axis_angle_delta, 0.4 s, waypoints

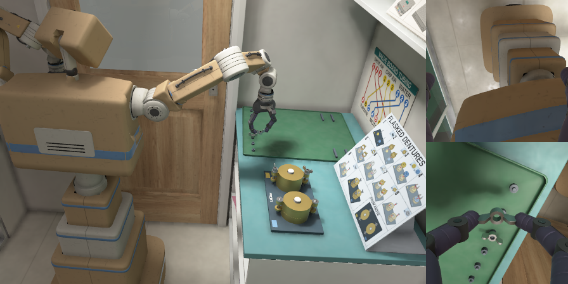R 206 -668 101, 1 0 -100, -34 94 0, 34, tips 0 -26 146, 0 25 146. L 185 129 172, 0 0 -100, 0 -100 0, 126, tips 0 75 146, 0 -74 147. Base. Camera -1046 -526 895, 82 3 -57, 7 -100 4

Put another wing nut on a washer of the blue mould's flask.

right position: -14.7 -1.9 2.7; rotation: -0.01 0.04 1.00 15.7; gripper: 2.0; thumb: 0.0 1.3 -0.4; index: 0.0 -1.8 -0.5
left position: 0.0 0.0 0.0; rotation: 0.39 -0.91 -0.10 0.2
base: 0.0 0.0 0.0
